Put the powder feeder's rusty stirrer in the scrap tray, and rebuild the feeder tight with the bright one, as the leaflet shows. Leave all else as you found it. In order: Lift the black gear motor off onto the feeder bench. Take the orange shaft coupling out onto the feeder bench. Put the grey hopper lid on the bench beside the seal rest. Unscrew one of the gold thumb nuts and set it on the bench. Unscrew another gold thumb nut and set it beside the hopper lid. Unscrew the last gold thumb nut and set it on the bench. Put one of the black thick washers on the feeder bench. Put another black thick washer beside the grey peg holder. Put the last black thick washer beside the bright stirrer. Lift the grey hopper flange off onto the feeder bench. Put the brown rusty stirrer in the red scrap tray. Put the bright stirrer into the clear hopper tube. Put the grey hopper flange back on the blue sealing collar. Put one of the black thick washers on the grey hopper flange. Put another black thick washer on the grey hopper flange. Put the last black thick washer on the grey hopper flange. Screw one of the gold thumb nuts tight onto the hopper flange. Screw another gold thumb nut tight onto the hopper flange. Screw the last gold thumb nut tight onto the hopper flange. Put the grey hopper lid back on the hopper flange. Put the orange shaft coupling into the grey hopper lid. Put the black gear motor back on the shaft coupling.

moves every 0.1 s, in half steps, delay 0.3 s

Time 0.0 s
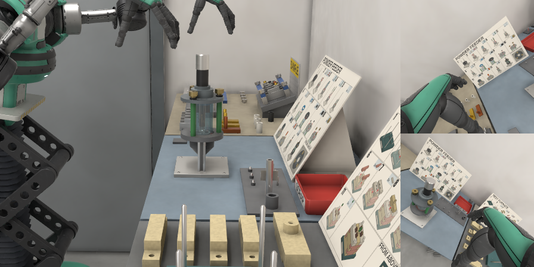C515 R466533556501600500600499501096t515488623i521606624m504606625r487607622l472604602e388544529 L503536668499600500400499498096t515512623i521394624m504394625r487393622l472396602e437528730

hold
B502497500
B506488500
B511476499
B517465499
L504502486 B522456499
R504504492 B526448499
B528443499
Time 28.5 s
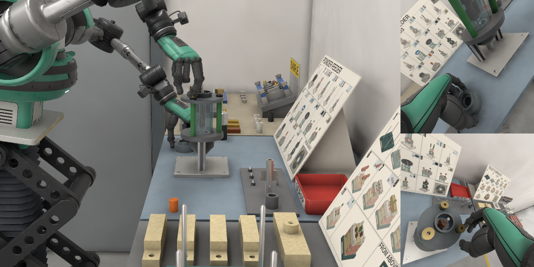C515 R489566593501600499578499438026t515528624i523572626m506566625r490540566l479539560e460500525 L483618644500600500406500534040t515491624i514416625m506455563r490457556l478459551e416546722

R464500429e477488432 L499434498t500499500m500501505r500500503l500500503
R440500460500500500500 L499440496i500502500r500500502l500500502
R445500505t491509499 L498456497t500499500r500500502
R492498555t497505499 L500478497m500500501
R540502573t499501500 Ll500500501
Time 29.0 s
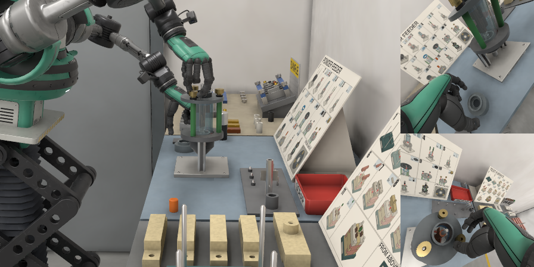C515 R491566588500600500579500438030t521520626i524565625m506565626r490540566l479539560e459500522 L484607646500600500406501534048t515496624i515410625m506456573r490459563l478460557e414542723

R561502541i500497500 L502502503r500501501
R548500490i499496500m501497499
R506498444e485494446 Ll501501501
R464500429
R442500462t496503499
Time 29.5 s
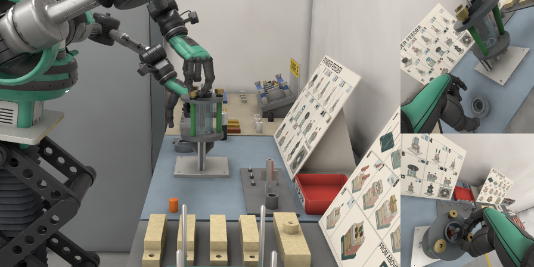C515 R495566597500600499579500438024t514527625i524566625m506566626r490540566l479539560e462501530 L484603645500600500406500534047t515496624i515411625m506456574r490460566l478460559e414540723

R445500505t489510498
R491500553t497505499i500501500
R539502571t499501500
R561500541i501497499
R549498491t500499500e498502488
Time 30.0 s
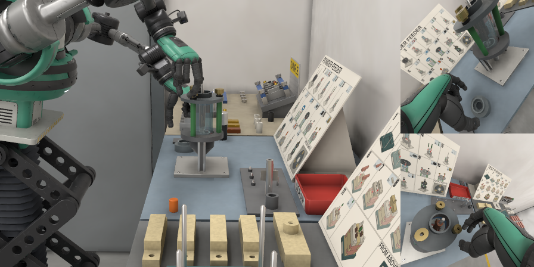C515 R486566590501600500579500438022t515528624i523565626m506566626r490540566l479539560e459500522 L483602644500600500406500534047t515496624i515411625m506456574r490460566l479461560e413540723

R506498444e485494446
R463500427e478492433
R440500460t496503499e484490464
R445500505
R492498555t497505499
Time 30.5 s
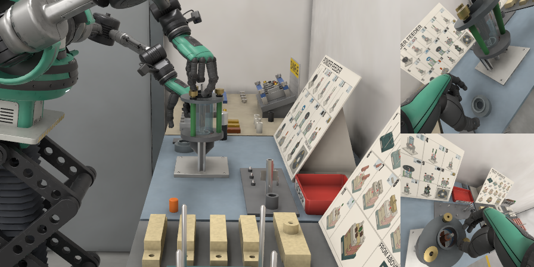C515 R495566591500600501579500438027t525523625i524566625m506566626r490540566l479539560e460501526 L484603645500600500406500534047t515496624i515411625m506456574r490460566l479461560e413540723

R539502571t499501500
R561502541
R549500491
R506498444
R463500427t502501500e477490432
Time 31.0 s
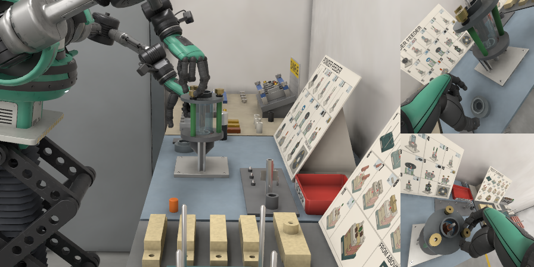C515 R492566597500600500578500438025t515529624i524567626m506570627r490540566l479539560e461500529 L484603644500600500406500534047t515496624i515411625m506456574r490460566l479461560e414540723

R440500460
R445498505t489510499
R492498555t496505499
R539504571t499501500
R561502541
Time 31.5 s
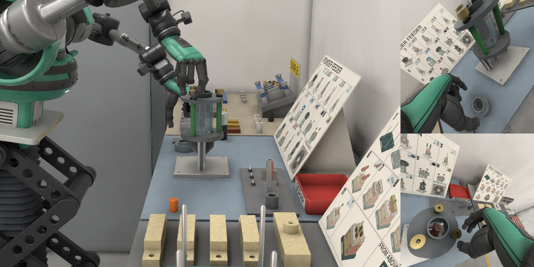C515 R488566588500600500579500438025t517526625i524565625m506566626r490540566l479539560e458500521 L484603645500600500406500534047t515496624i515411625m506456574r490460566l479461560e413540723

R549500491i500496499
R506498444e485494446
R463500427e477488432
R439498462t496503499
R447498507t489511498
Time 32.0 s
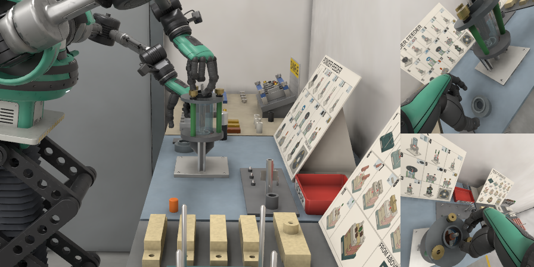C515 R497566594500600500579500438024t514526625i524565625m506566626r490540566l479539560e461501529 L484603645500600500406500534047t515496624i515411625m506456574r490460566l479461560e414540723

R492500555t497505499
R539504571t499501500
R561502541
R549500491t500499500e498502488
R505498442e485494448
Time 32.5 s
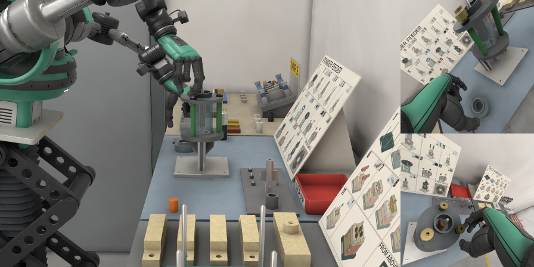C515 R489566593501600500578499438025t515529624i524571626m506566626r490540566l479539560e460500525 L483603644500600500406500534047t515496624i515411625m506456574r490460566l479461560e414540723

R463498427
R442498462t496503499
R447498507t489510499
R491500556
R537504573t499501500
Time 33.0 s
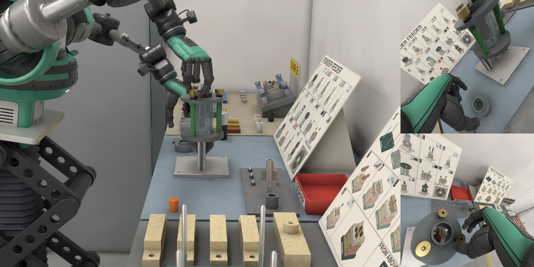C515 R491566588500600500579500438030t520521625i524565625m506566626r490540566l479539560e459500522 L484603645500600500406500534047t515496624i515411625m506456574r490460566l479461560e413540723

R561502541e511506537
R550498489e497500487
R505496442m500497499
R467500426t501501500
R464502445
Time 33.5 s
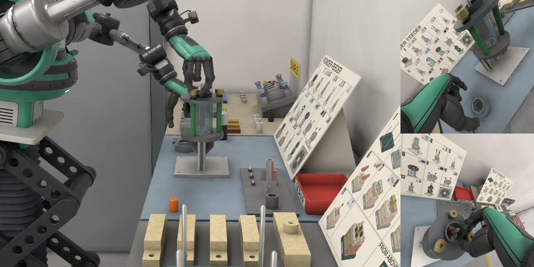C515 R495566597500600499579500438023t514528624i524566625m506567626r490540566l479539560e461501530 L484603645500600500406500534047t515496624i515411625m506456574r490460566l479461560e414540723

R482502468t491509499
Rt496507498
Rt499502499
L500500503
hold
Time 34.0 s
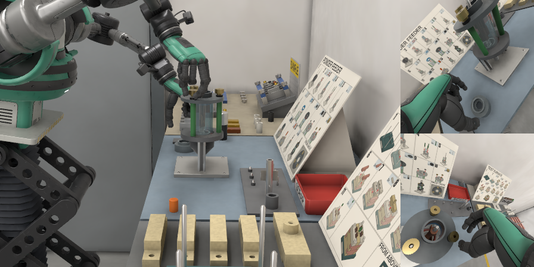C515 R491566585500600500579500438023t516527625i524565625m506565625r490540566l479539560e458500519 L483602644500600500406500534047t515496624i515411625m506456574r490460566l479461560e413540723

R497498500
R497498500 L498498501
hold
hold
hold
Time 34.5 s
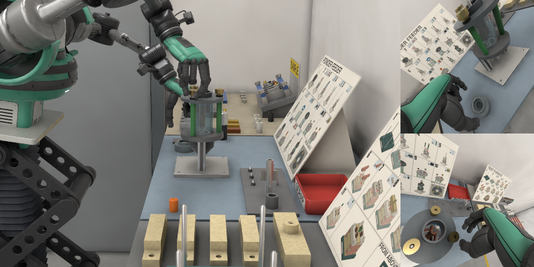C515 R491566586500600500579500438022t515529624i524565625m506565625r490540566l479539560e458500519 L484603645500600500406500534047t515496624i515411625m506456574r490460566l479461560e413540723

hold
Li500499501m500500501
Lt500503501i502495501m500499512
Lt500509500i505489500m499489532
Lt500514499i506486499m499461546
Lt500513498i507488498m501441536
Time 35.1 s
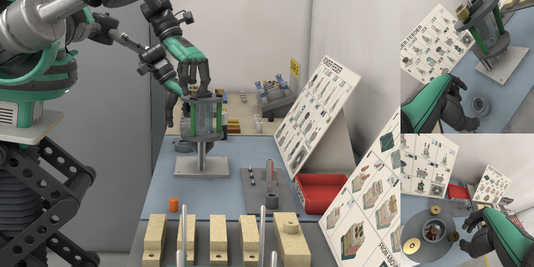C515 R491566586500600500579500438022t515529624i524565625m506565625r490540566l479539560e458500519 L483603645500600500406500534048t515496624i515410626m506456575r490460566l479461560e413540723

Lm501454519
Lm501472503
hold
hold
R478498517 Lt500491501i500507501m500502499
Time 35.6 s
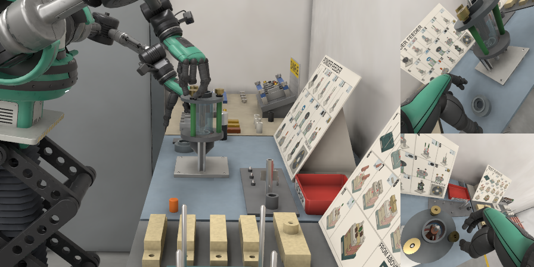C515 R491566586500600500579500438022t515529624i524565625m506565625r490540566l479539560e458500519 L483603645500600500406500534096t515512623i524394624m506401626r490460566l479461560e413540723

R461496538 Lt500485501i500512501m500509499
R491498563 Lt500483501i500515501m500511500
R538502570e518502570 Lt500486500i500512500m500512500
R558502538 Lt500486500i500512500m500512500
R551500490i499494500 Lt500487500i500512500m500512500
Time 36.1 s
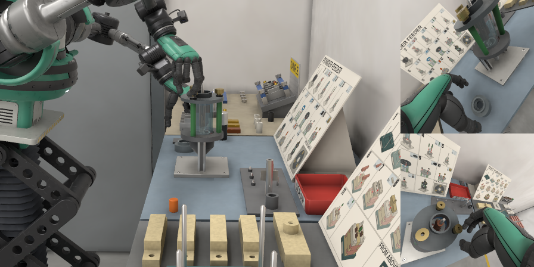C515 R486565591500600500579500438022t515529624i524567625m506565625r490540566l479539560e459499522 L483602645500600500406500534084t515501624i524404625m506400625r490460566l479461560e413540723

R509500444i500499500 Lt500487500i500512500m500512500
R464498429 Lt500490500i500512500m500512500
R439498462t496502500 Lt500491500i500512500m500512500
R445498505t488509499e497488512 Lt500493500i500505500m500512500
R492500555e512492557 Lt500499500i500505500m500505500
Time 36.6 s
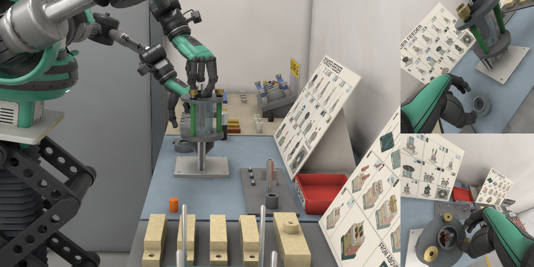C515 R495565592500600500579500438026t524524625i524565625m506565625r490540566l479539560e460500526 L484603646500600499406500534045t515481624i524423625m506419625r490460566l479461560e413540723

R540502573t499501500e519504572 Lt500498500i500503500m500505500
R560502540e513510536 Lt501499500m500501500l500500499
R548500490t501499500e501508489 Lt501491498i499505498m500505498r500499498l500499498
R505498442e486498444 Lt500501500i500501500m500501500r500499500l500499500
R461500429 Lt500495499i500503499m500503499r500500499l500500499
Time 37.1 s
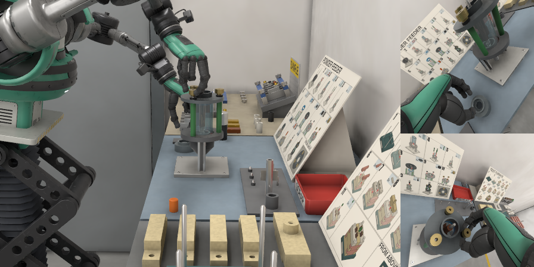C515 R492565597500600500578500438025t514529624i524567626m506570627r490540566l479539560e460499529 L483603645500600500406500534026t515474624i524434626m506432625r490460566l479461560e413540723

R442498462 Lt500503501i500498501m500500501r500500501l500500501
R451498509t494510499 Lt500495499i500501499m500502499r500501500l500501500
R493498559t498503500 Lt500503501i500498501m500499501r500500501l500500501
R538502574t500501500
R558502541
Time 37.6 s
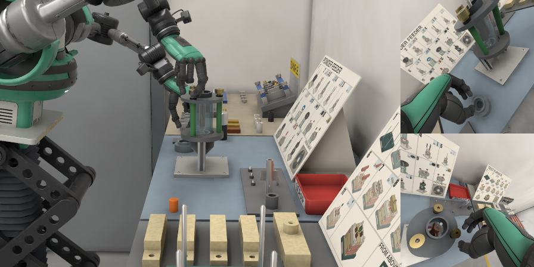C515 R488565588500600500579500438024t516526624i524565625m506565625r490540566l479539560e458499521 L483602645500600500406500534020t515470624i523436625m506435625r490460565l479461559e413540723

R547500488e498502488
R505498442e485494446
R466498428e477492426
R454502455e485494458
R471500492t493510498
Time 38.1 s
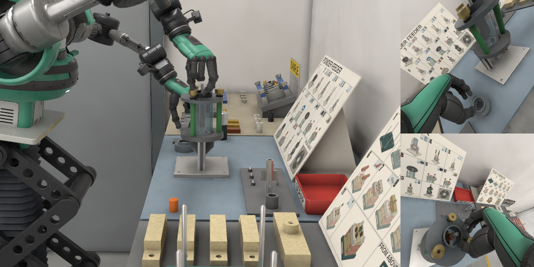C515 R496565594500600499579500438024t515527625i524565625m506565625r490540566l479539560e461500529 L484603646500600500406500534023t515472624i524434626m506434625r490460566l478461560e413540723

R493500523498508501500t498503499
R509502531498516501500t500501500
R513504526498518501500
R511502517500518500500
R503500508
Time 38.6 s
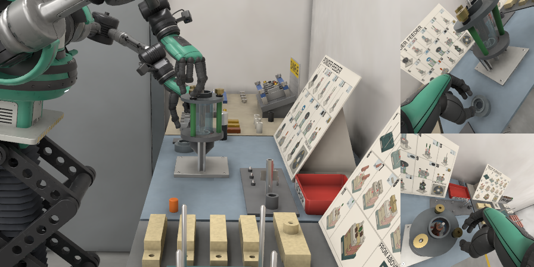C515 R490566590500600500576500435022t514529624i524565625m506565625r490540566l479539560e459499523 L483603645500600500406500534023t515472624i524434626m506434625r490460566l478461560e413540723

hold
R500500500
Rt500503500i500498500m500497500
Rt500505500i500495500m500495500
Rm500495500
Rt500499500i500495500m500495500
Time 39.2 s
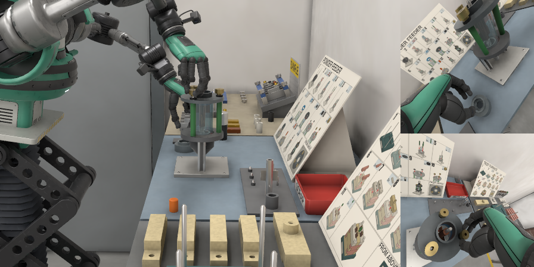C515 R491566593500600500570500428022t515529624i524565625m506565625r490540566l479539560e461500529 L483602645500600500406500534023t515472624i524434626m506434625r490460566l478461560e413540723

Rt500505499i499498499m500498499
Rt501513496i499496498m500496497r500500497l500500498
Rt502521493i498493497m499493496
Rt502521492i498491497m499491496r500500497l501500497
Rt502520493r500500497l501501497
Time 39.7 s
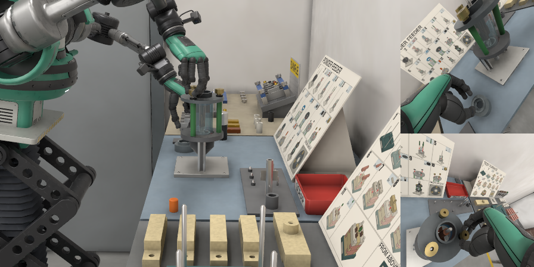C515 R492566593500600500570500428016t515530625i524561625m506561625r490540566l479539560e461500529 L483603645500600500406500534023t515472624i524434626m506434625r490460566l478461560e413540723

Rr500500497
Rr500500497l500500498
R502496499500490500500r500500497l500500498
R502496499500474500500
R500496497502452499500r500501497l500501498
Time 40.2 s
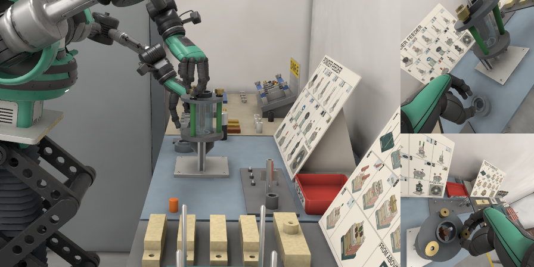C515 R491566593500600500570500428013t515533624i523562625m506560625r490540561l479540555e461500529 L483603645500600500406500534023t515472624i524434626m506434625r490460566l478461560e413540723

R500496497502434499500e482498442
R500496497502424499500
R499498498500424500500t501519494r499501499l500501498
R500496500502440499500
R500494500503460500500e483506460
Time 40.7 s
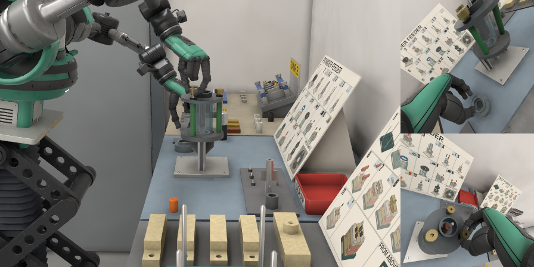C515 R492565593500600500591500459013t515533624i523561625m506560625r490541557l479541552e459500522 L483603645500600500406500534023t515472624i524434626m506434625r490460566l478461560e413540723

R498492501501474502500r500501499
R498492501500480500500
hold
R499498498502496499500
hold
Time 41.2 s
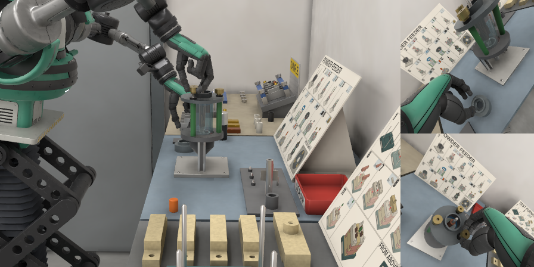C515 R492564593500600499600500500013t515533624i523562625m506560625r490542556l478541551e454502509 L483602645500600500406500534023t515472624i524434626m506434625r490460566l478461560e413540723

hold
Rt500519493r500501500
hold
R502500499
L500500497
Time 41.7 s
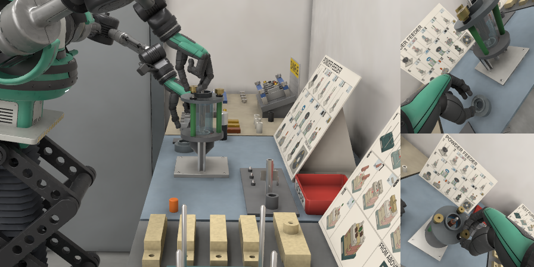C515 R491564593500600500600500504013t515533624i523561625m506560625r490542556l478541551e454502508 L483603645500600500406500534023t515472624i524434626m506434625r490460566l478461560e413540723

hold
hold
hold
R500480500 L508478497500490500500
R499460496 L514454492500480500500
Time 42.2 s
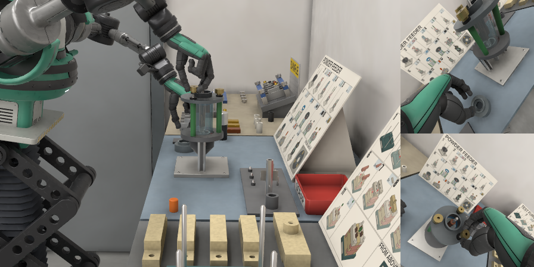C515 R492564593500600500600500504013t514533624i523561625m506561625r490543556l478541551e454502507 L484603645500600500406500534023t515472624i524434626m506434625r490460566l478461560e413540723

R494454479 L522430485500472500500
R486466457 L523418481500466500500e555494482
R478488431 L518410478500462500500
R473512412498502501500e446522423 L511410478500462500500
R470542411e445534424 L498412478501462502500
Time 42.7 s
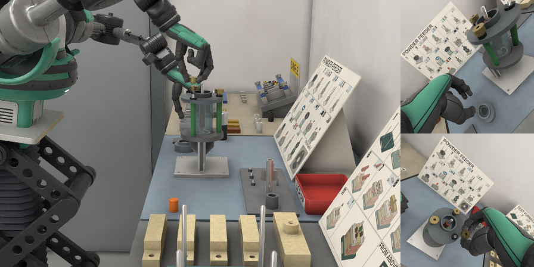C515 R491557590500600500600500503013t514533624i523561625m506561625r490543556l478541551e452501505 L487593643500600500402500520023t515472624i524435626m506434625r490460566l478461560e417540722

R474564426e452544433 L489412480501460502500
R491588453501502502500e479550461 L489420476501460502500
R505600478e503542488 L492428468500462500500
R507608489498502501500e518538501 L501444453500462500500e583464434
R500610490e521542504 L511458440501462502500e585446417
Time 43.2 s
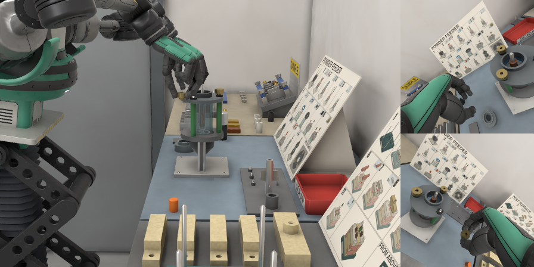C515 R485566570500600500600500503013t514533624i523561625m506561625r490543556l478541551e439508488 L487570638500600500401500485023t515472624i524435626m506434625r490460566l478461560e434537715

R490608487499502498500e517544502 L517466428501462502500e579438404
R483608485e514546502 L515478419501462502500e567432401
R483598488e512544503 L514490425500466500500e549436407
R487588490500502500500e512540506 L513504439502472499500e534448424
R491572495 L509522463500484500500e515466455
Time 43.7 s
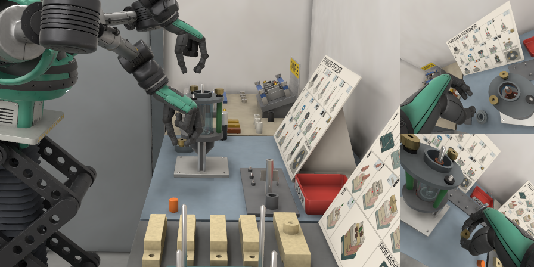C515 R485594567500600499600501501013t514533624i523561625m506561625r490543556l478541551e442519486 L489558623500600500412500453023t515472624i524435626m506434625r490460566l478461560e454527697

R496556498e508538504 L503532485e501478482
R499544498e501542502 L500524497
R499538498 L498510501
R499520498
R499508498
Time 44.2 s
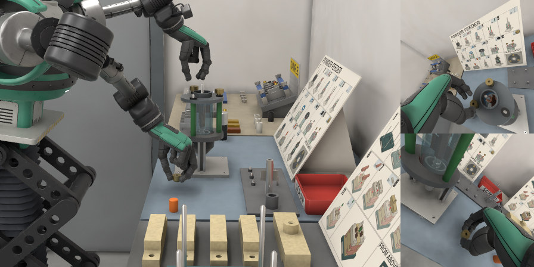C515 R482614565499600500600501500013t514533624i523561625m506561625r490543556l478541551e445529488 L492562612500600501421500438023t515472624i524435626m506434625r490460566l478461560e461515680

hold
hold
R500500500
hold
hold
hold
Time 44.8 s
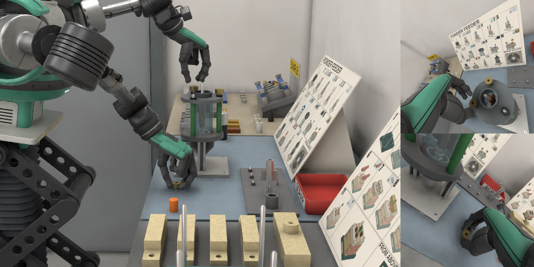C515 R482617565500600500600500500013t514533624i523561625m506561625r490543556l478541551e445533488 L492562613500600500421500439023t515472624i524435626m506434625r490460566l478461560e461515681

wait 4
Rt501513496i499493498m500494497 L507510492e501490492
Rt500504499i500498499m500498499 L513520487e502484486
R500500500t500499500i500501500m500501500 L516524485e501474482
Rt500499500i500501500m500501500 L512524483e502476480
Rt500499500i500502500m500502500 L499512480e500474477
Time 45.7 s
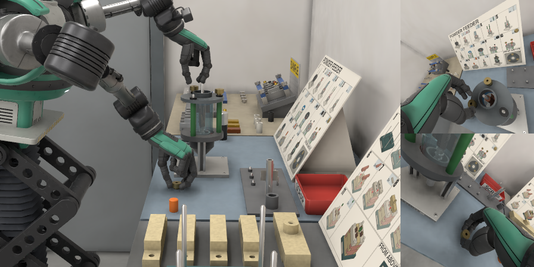C515 R483617565500600500600500500014t514533624i523561625m506561625r490543556l478541551e445533488 L493564612500600500421500439023t515472624i524435626m506434625r490460566l478461560e461514680

R500498500t500498500i500503500m500502500 L482502484e494462479
R500484500t500495500i500506500m500506500r500499502l500499501 L458502518e477454513
R500468500t501494500m500505500r500497503l500499503 L447504555e464466551
R498448501t501496500i500503500r500498506l501498506 L477502567i500505498m500506498e469492560
R497434502t501499500m501501500r500500504 L521498549i499506498m500506498e483504539
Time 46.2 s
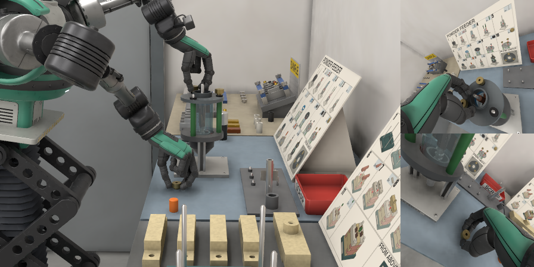C515 R483617565499600500600501500020t514530624i523564625m506564625r490543556l478541551e445533488 L493567608500600500421500438026t515472624i524429627m506433626r490460566l478461560e461507675

R500438503r500500503 L555498495i499504499m500501500
R502460499r500500502l500500502 L556502448t500499500i500500501
R502480496r500500502l500500502 L519502431
Rr500500502 L481498447t515492501
Rr500500502l500500502 L446502502
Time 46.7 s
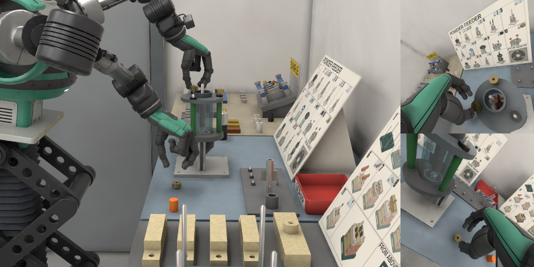C515 R482603566500600500600500500028t515525624i524568625m506568625r490541562l479539557e442528485 L494567616499600500421499439026t505476624i524436625m506435625r490460566l478461560e456504683

L438502554t504498500e474492554
Rr500499501 L475502568t500500499i499505498
L520498548m500506498
Rr500500501 L553498493t498501500i499503499m500501499
L557502447i500500501
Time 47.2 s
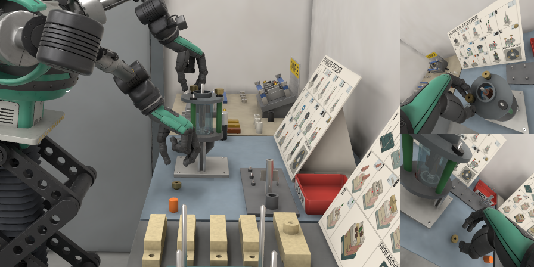C515 R483602565499600500600501500028t515525624i524568625m507568625r490541565l478539559e441527485 L488567614500600500421500439025t517471625i525430627m506432626r490460566l478461560e458503679

L519500431
R503502498 L479498448t515491500
L444500504e490486510
L440502556t503498500i500502499
L473504570t499500500
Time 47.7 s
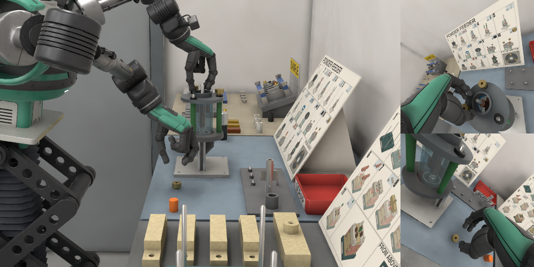C515 R482602565500600500600500500028t515525624i524568625m507568625r490540566l478539560e441527485 L495567609499600500421500439025t512475625i524435626m506434625r490460566l478461560e459504676

L520500548m499506499
L555498492m500501500
L557502447
L519500431
L479496448t515491501e512490457
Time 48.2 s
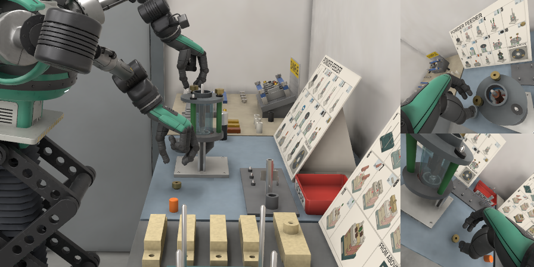C515 R482602565500600500600500500028t515525624i523568625m507568625r490540566l478539560e441527485 L491567619500600500421500439022t515472624i524435625m506435625r490460566l478461560e455504684

L445500505e492490509
L440502556e475496556
L473502570t499500500e471500564
L520498548m499506499
L555498492m500501500
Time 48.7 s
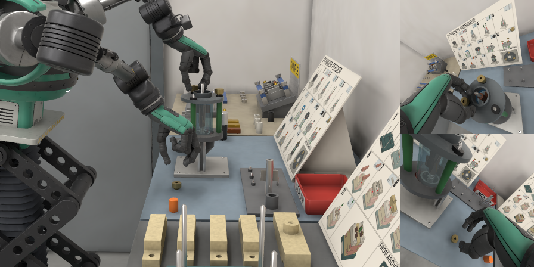C515 R483602565499600500600501500028t515525624i523568625m507568625r490540566l478539560e442527485 L490567610500600500421500439026t516472625i524433626m507428627r490460566l478461560e459503676

L557502447
L519500431
L479496448t515491500
L445500505
L440502556t502498500e475496556
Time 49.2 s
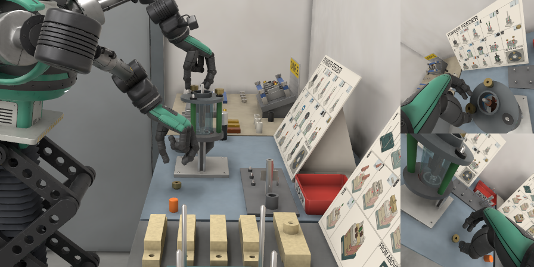C515 R482602565500600499600500500028t515525624i524568625m507568625r490540566l478539560e441527485 L496567612499600500421499439032t506481625i524435625m506435625r490460566l478461560e458504680

L475502568t499500500e472498561
L520498548m499506498
L553498493m500501500
L557502447
L519502431
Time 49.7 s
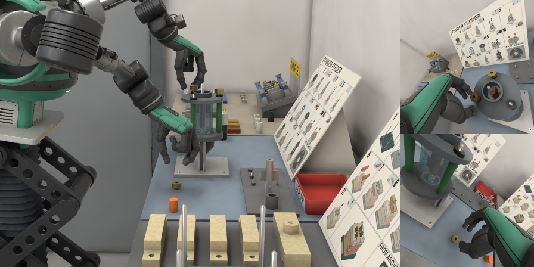C515 R482602565500600500600500500028t515525624i524568625m507568625r490540566l478539560e442527485 L489567617500600500421500439023t516471624i524434625m507434626r490460566l478461560e456503683

L479498448t515491500
L445500505e492490509
L440502556t502498500e474492554
L475502568t499500500
L520498548m499505498
